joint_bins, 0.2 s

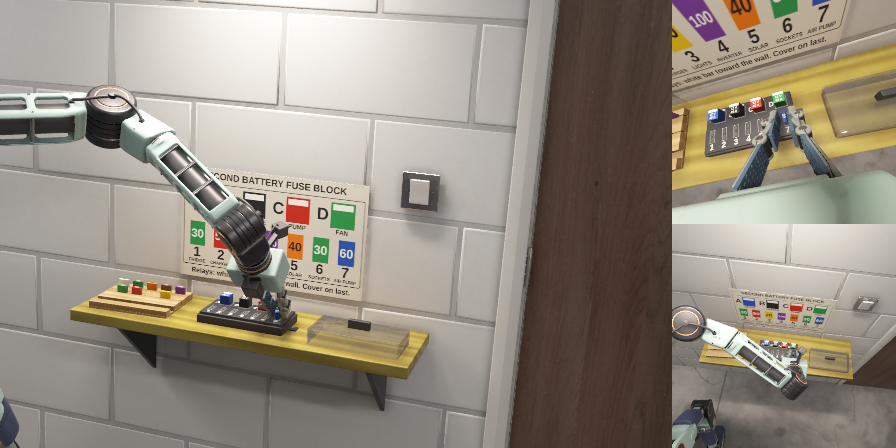R joints 53 84 -60 76 -63 -84 -125, 260 -626 790, 68 -15 -71, -22 -98 0, 16. Torso joints 351. Base. Camera -1355 -839 1355, 97 6 -23, 8 -100 6

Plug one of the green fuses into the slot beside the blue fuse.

128 127 128 129 128 128 128 30 128 128 128 128
